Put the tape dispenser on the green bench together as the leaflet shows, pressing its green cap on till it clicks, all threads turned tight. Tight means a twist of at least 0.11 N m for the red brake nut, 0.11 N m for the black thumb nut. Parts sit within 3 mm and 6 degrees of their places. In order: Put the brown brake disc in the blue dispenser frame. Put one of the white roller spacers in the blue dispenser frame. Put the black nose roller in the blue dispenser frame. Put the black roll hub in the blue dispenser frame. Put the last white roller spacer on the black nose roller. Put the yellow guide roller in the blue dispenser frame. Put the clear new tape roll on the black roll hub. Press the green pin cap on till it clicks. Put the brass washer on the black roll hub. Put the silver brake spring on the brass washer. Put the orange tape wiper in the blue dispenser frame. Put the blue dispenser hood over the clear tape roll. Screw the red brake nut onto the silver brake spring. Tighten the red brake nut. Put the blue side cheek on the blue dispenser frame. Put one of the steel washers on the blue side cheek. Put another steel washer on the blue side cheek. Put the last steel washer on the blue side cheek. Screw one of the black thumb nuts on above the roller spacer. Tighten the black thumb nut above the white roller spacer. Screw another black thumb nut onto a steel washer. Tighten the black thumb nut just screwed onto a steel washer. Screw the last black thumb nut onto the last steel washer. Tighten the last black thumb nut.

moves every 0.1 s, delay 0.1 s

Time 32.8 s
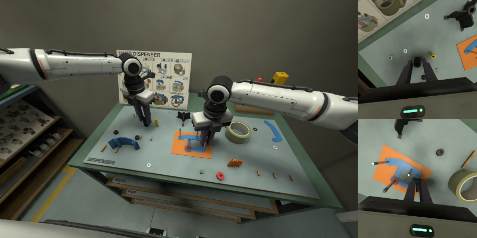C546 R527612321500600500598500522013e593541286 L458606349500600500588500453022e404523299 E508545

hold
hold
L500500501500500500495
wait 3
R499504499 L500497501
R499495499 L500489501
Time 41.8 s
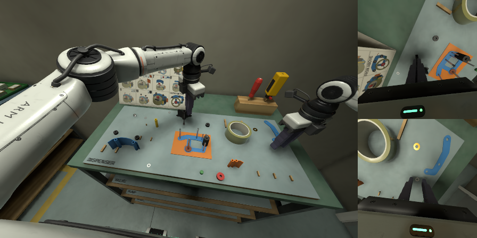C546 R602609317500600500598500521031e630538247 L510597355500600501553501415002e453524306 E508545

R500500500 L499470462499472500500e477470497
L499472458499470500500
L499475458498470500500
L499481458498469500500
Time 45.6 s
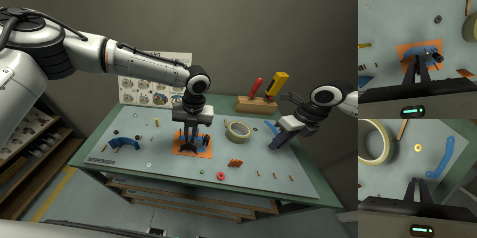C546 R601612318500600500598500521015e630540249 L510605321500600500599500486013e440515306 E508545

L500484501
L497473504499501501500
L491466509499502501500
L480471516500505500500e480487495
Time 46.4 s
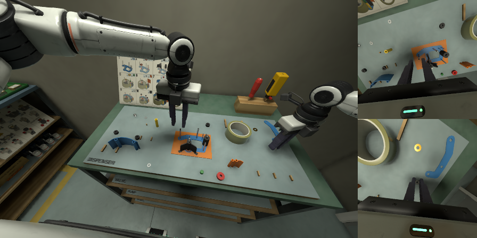C546 R601612318500600500598500521014e629540249 L496589330500600500597500474029e428509302 E508545

R475465501 L456509529500511501500e475511498
R463466502 L461513527500510500500e480512499
R456472502 L469515522500508500500e485511499
R452477502 L480513514500505501500
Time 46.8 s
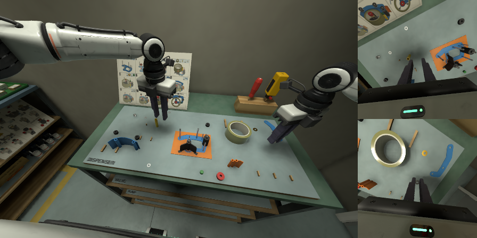C546 R588598318501600500598499521014e626535255 L476593344500600500590499456029e415515301 E508545

R450481502 L490509507501503501500
R448488502 L497506502
R446493503e475492530
R445495503
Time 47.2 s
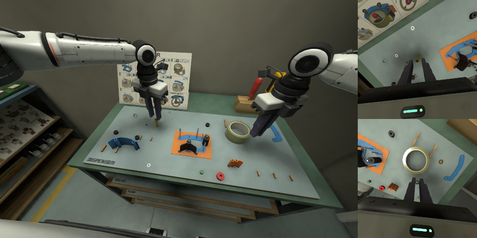C546 R569591319501600500598499521014e619533265 L472597347500600500588500453029e414517301 E508545

R445495503
R445496502
R447498502
R453504502
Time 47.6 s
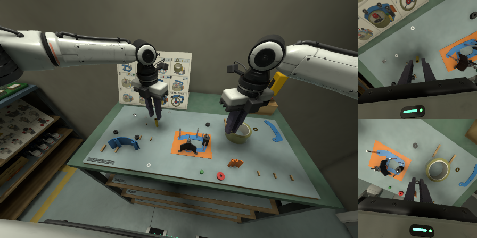C546 R541588320501600500598499521014e601529281 L472596347499600500588501453029e414517301 E508545

R463511502e475500515
R478514501e486502508
R491512500e495505503 L500500500
R498508500
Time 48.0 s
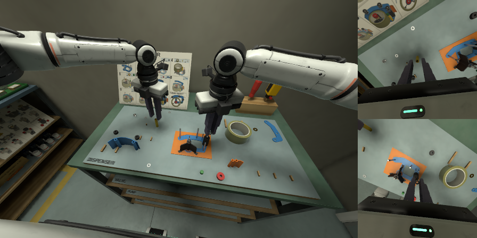C546 R528593320501600499598499521014e593531286 L472597347499600500588501453029e414517301 E508545

R500504501
R500503500
hold
R501501500
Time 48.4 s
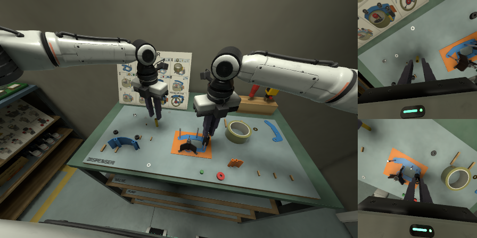C546 R527595320501600500598499521014e593531286 L472596347499600500588501453029e414517301 E508545

hold
hold
hold
R499500501500501500495
R498501502
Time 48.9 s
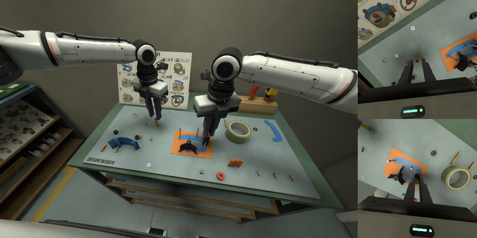C546 R528595320501600500598499521014e593531286 L472596347499600500588501453029e414517301 E508545

R498503502
R500505501
R500505501
R500504501
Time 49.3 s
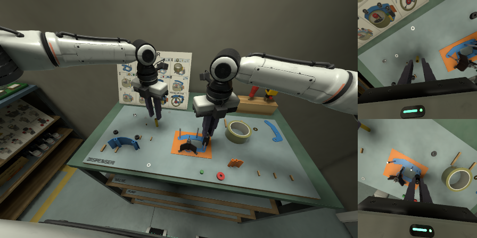C546 R527596321501600500598499520013e593532286 L472596347499600500588501453029e414517301 E508545

R500504501
R500504500
hold
hold
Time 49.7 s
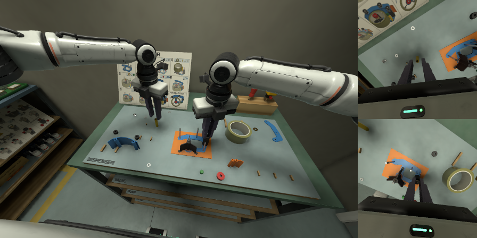C546 R527598321501600500598499520013e593533286 L472596347499600500588501453029e414517301 E508545

R500500500
hold
L500501500
R500501500 L500504500
R500502500 L500509500
R500503500 L500514499
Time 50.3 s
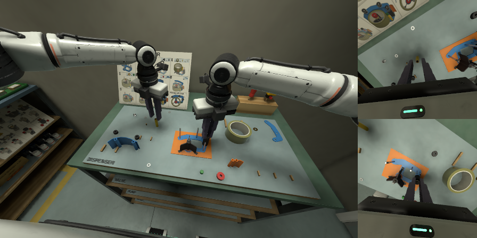C546 R527598321501600500598499520013e593533286 L472598347499600500588501453029e414518302 E508545

R500502500500499500510 L500517499
R500501500500499500509 L500514500
L500509501
L500504500
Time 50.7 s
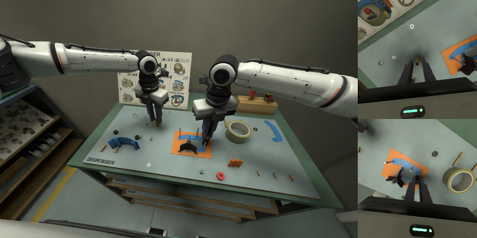C546 R527599321501600500598499521013e593534286 L472604347499600500588501453029e414520302 E508545

hold
hold
L500500500500500500479
hold
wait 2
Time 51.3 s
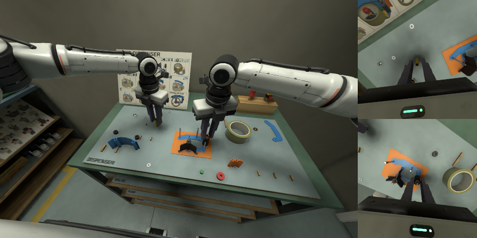C546 R527599321501600500598499521022e593534286 L472605346499600500588501453021e414521302 E508545

hold
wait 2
L500500500500500500497
R500499500 L500500500500500500504
R500491500
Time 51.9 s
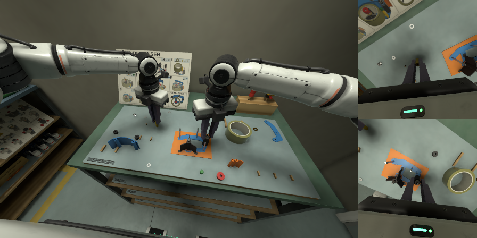C546 R527599321501600500598499521022e593534286 L472605346499600500588501453011e414521302 E508545

R503482501 L500499500
R514479504 L500493500
R526481507500499500540 L500483500e500490498
R539490510500498500540 L502470500e500484496
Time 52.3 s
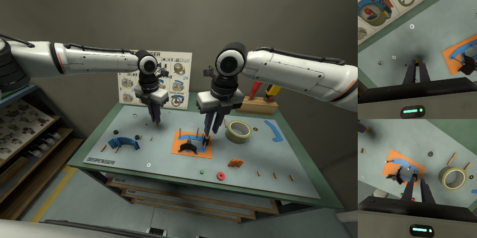C546 R533591323500600500598500522022e597530284 L472601346500600500588501453011e413519302 E508545

R549499512500497500540 L504461498e502481496
R553504513499497500540 L513461491e506483497
R553505514500497500540 L522466485e512483498
R551506513500497500540 L532473479e520483500
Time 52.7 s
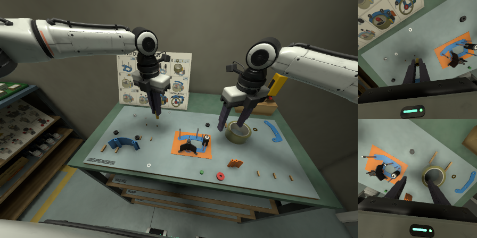C546 R555592329500600500597500526095e608532276 L478585343499600501588501453011e416511300 E508545

R545506511500497499521 L539478475e523485501
R531507507 L542482473e526487501
R517506504 L541485473e528488500
R507503502 L542490472e529491500
